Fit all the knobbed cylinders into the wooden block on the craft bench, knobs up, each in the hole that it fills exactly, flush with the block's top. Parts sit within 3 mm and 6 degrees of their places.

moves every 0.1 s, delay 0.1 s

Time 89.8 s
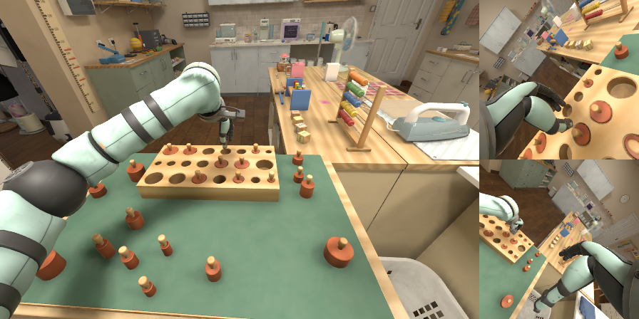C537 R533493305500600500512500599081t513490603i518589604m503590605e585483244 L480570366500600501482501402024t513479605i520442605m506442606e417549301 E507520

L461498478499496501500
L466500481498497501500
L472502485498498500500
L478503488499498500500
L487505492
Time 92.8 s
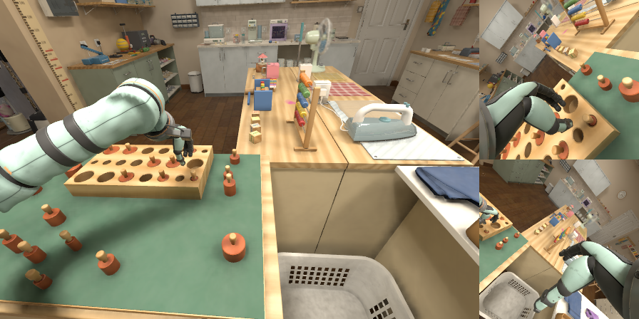C536 R533493305500600500512500599081t513490603i518589604m503590605e585483244 L461573356500600500488500401024t513479605i520442605m506442606e398550292 E507520

hold
L509500507500499500500
L521501516500498500500
L530503524500497500500
L536504530501497500500
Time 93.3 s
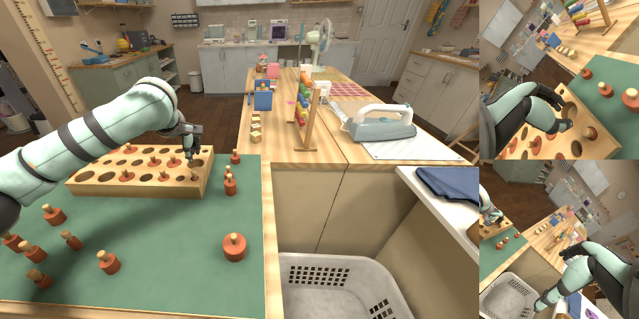C536 R533493305500600500512500599081t513490603i518589604m503590605e585483244 L470574365500600499491499400024t513479605i520442605m506442606e408551298 E507520

L537504531501497500500
L535504529501497500500
L531504526502497500500
L527505522502497500500
L522506517
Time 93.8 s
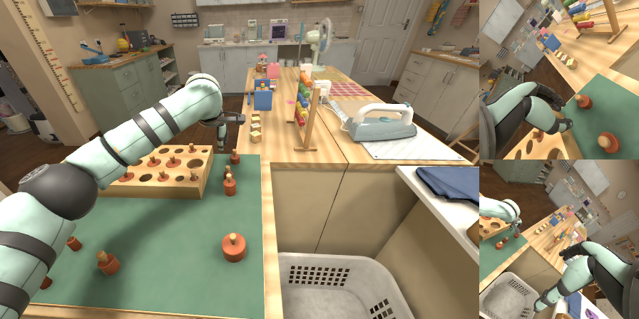C536 R533493305500600500512500599081t513490603i518589604m503590605e585483244 L487578380500600499496499400024t513479605i520442605m506442606e433551305 E507520

L517507513502498500500
L510507508
L505507503
hold
hold
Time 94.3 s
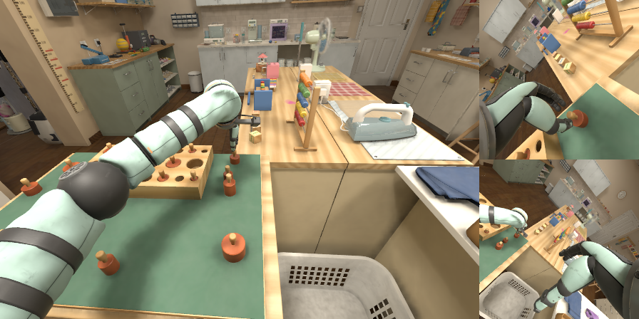C537 R533493305500600500512500599081t513490603i518589604m503590605e585483243 L492582383500600500498500400024t513479605i520442605m506442606e441551305 E507520

hold
L499499499500500500500
L499501499t500497500i500503500m500504500
L499509498t500494500i500505500m500506500
L499518498i500505500m500506500
